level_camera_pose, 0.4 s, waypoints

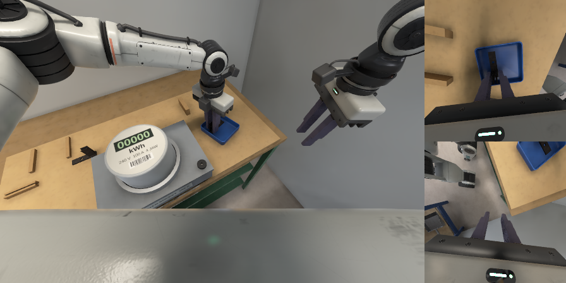R 267 333 234, 0 100 1, 0 -1 100, 35. L 0 435 345, 0 100 0, 75 0 -66, 22. Base. Head 0 57. Camera 475, 0 84 54, 100 0 0
R567583309500600501500499600035 L500609336500600500575500434022 B500500500 E500500

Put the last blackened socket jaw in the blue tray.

L500607336500600500575500434023 E500499
